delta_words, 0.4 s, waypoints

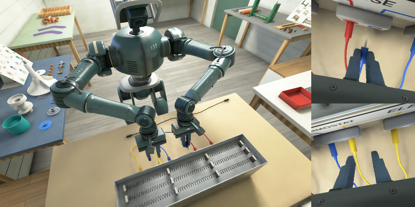R -27 601 267, 9 96 -25, -94 0 -34, 30. L 118 619 332, 10 96 -25, -94 1 -34, 11. Base. Camera 696, -2 73 69, 100 3 0

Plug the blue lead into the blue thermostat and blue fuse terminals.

R left 38 up 2 near 4 cw 1 L left 4 down 14 near 18 tipaway 0 close 11 B500500500
